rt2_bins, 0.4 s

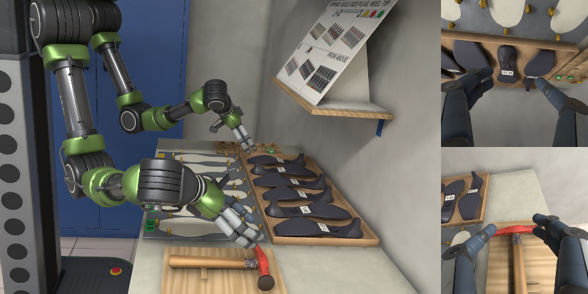R 535 -563 914, 82 0 -58, -2 -100 -3, 56, tips 0 -37 146, 12 36 147, -12 36 147. L 621 -3 900, 60 0 -80, 0 100 0, 66, tips 0 42 146, 12 -41 147, -12 -41 147. Base. Camera 374 -1227 1321, 12 94 -33, 99 -9 9

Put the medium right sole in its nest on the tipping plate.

0 128 128 128 128 128 128 141 128 128 128 128 128 128 128 128 128 178 119 107 128 153 126 120 128 128 128 128 128 128 128 128 128 128 128 128
